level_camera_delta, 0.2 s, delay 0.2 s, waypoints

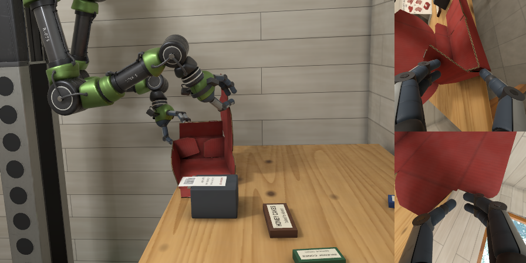R 90 150 1284, 68 35 65, 0 -88 47, 13, tips 0 -16 145, 12 14 146, -12 14 146. L -75 310 1540, 54 52 -66, -51 83 24, 73, tips 0 46 146, 12 -44 147, -12 -44 147. Base. Camera 1187, -1 19 98, 100 4 0

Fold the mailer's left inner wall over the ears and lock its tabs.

R487499502500500500501t500500500i500501500m500500499 L500507489518506503467t500480497i500516499m500516498 B500500500
